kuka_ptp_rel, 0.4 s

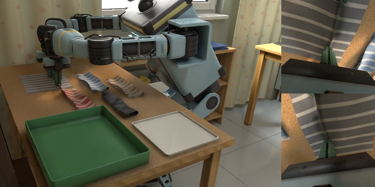R joints 117 36 -85 91 84 -91 -44, 570 -188 13, 0 1 -100, 99 15 0, 4. L joints 122 -1 -91 69 87 -88 -11, 549 -60 13, 0 1 -100, -99 -15 0, 3. Torso joints 279. Base. Camera 679 1203 506, -37 -84 -40, -92 38 5

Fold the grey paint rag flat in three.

R: PTP_REL {A1 0.20, A2 -0.19, A3 0.16, A4 -0.14, A5 0.14, A6 -0.30, A7 0.04}
R: GRIP(6.3)
L: PTP_REL {A1 0.05, A2 0.12, A3 0.23, A4 0.15, A5 -0.13, A6 -0.17, A7 0.01}
L: GRIP(5.7)
